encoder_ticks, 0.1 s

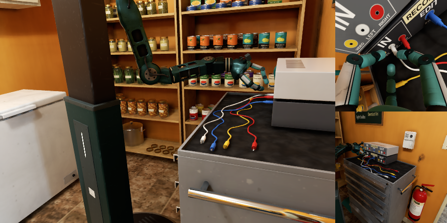R joints 33 7 93 109 25 55, 464 -385 1036, 29 -74 -61, -50 43 -75, 27, tips 0 -22 152, 19 11 152, -19 11 152. Torso joints 813. Base. Camera -535 -844 1272, 66 69 -30, 71 -70 -5
2426,2123,3110,3289,2338,2668,27,0,-22,152,19,11,152,-19,11,152,813,0,0,2048

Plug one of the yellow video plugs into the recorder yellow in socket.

2502,2050,3159,3203,2104,2793,29,0,-22,153,20,11,152,-20,11,152,813,0,0,2048
